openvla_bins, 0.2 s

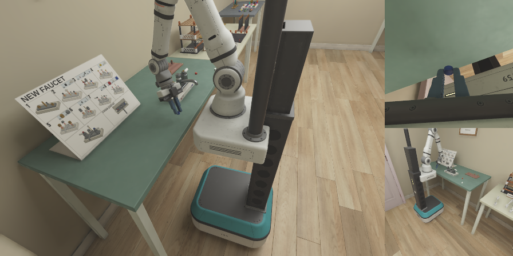R -70 -84 945, 36 87 34, 72 -49 50, 16. Base. Camera 1457, -8 -76 -64

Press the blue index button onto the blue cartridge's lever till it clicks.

128 93 134 127 120 122 18 128 128 128
